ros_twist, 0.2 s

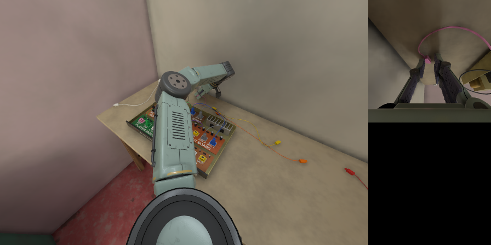R 940 -96 29, 38 41 -83, -74 68 0, 21. Base. Camera 234 0 548, 67 0 -75, 0 -100 0

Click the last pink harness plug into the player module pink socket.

twist: {linear: {x: 0.000, y: 0.000, z: 0.000}, angular: {x: 0.00, y: 0.00, z: 0.00}}
gripper: {position: 0.021}
cmd_vel: {linear: {x: 0.000, y: 0.000}, angular: {z: 0.00}}
